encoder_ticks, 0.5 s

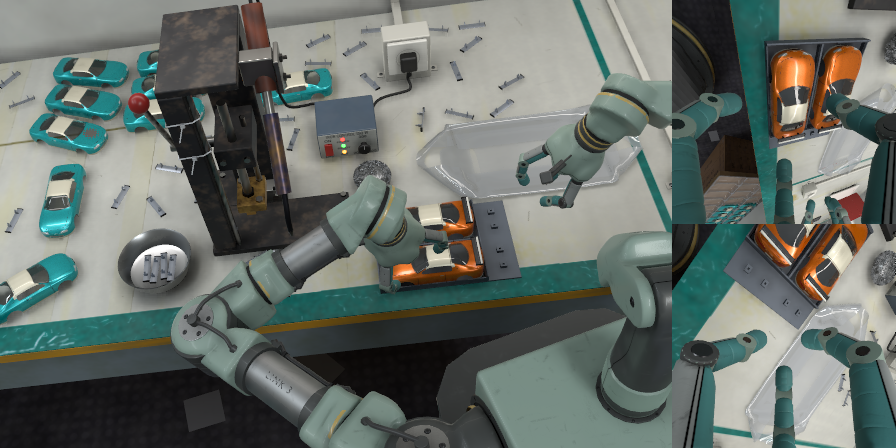R joints 93 53 -88 119 -119 82 -132, 495 -175 149, 29 31 -91, 96 -11 27, 38, tips 0 -27 147, 24 13 147, -23 13 147. L joints 75 35 -68 123 -143 110 63, 466 82 129, 26 -26 -93, 94 29 18, 87, tips 0 51 146, 45 -26 146, -45 -26 146. Torso joints 260. Base. Camera -247 322 1192, 61 -11 -79, -32 -94 -11
3105,2646,1041,3397,697,2980,545,38,0,-27,147,24,13,147,-23,13,147,2906,2449,1269,3443,425,3300,2759,87,0,51,146,45,-26,146,-45,-26,146,260,0,0,2048

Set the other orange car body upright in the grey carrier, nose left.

3105,2645,1041,3397,696,2980,545,39,0,-28,147,24,13,147,-23,14,147,2880,2519,1313,3527,441,3277,2772,87,0,51,146,45,-26,146,-45,-25,146,260,0,0,2048
